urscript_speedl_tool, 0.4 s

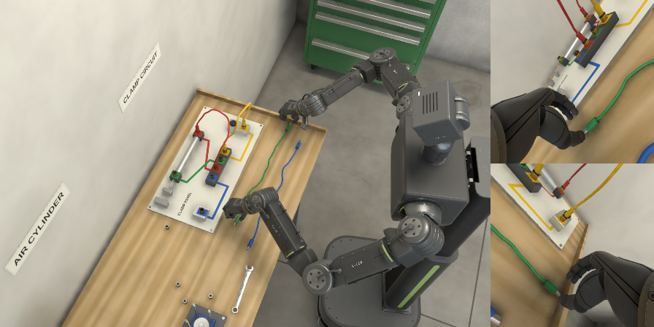R 153 1551 1145, 9 98 17, -89 0 47, 26, tips 12 20 104, 20 58 105, 6 59 106, -8 34 55, -18 33 50. L -52 1552 735, -9 98 -17, 89 0 -46, 26, tips 12 -20 104, 20 -59 105, 6 -59 105, -8 -34 56, -18 -33 50. Base. Camera 1600, -1 85 52, 100 1 0

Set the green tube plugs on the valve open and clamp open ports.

speedl(in_tool([0.017, 0.000, 0.017, 0.00, -0.02, -0.02]), a=5) # right
rq_move(173) # right
set_thumb([0.000, 0.000, 0.000]) # right
set_index([0.000, 0.000, 0.000]) # right
set_middle([0.000, 0.000, 0.000]) # right
set_ring([0.000, 0.000, 0.000]) # right
set_little([0.000, 0.000, 0.000]) # right
speedl(in_tool([0.010, -0.001, 0.014, 0.01, 0.00, -0.02]), a=5) # left
rq_move(171) # left
set_thumb([0.000, 0.000, 0.000]) # left
set_index([0.000, 0.000, 0.000]) # left
set_middle([0.000, 0.000, 0.000]) # left
set_ring([0.000, 0.000, 0.000]) # left
set_little([0.000, 0.000, 0.000]) # left
set_base([0.000, 0.000, 0.000])
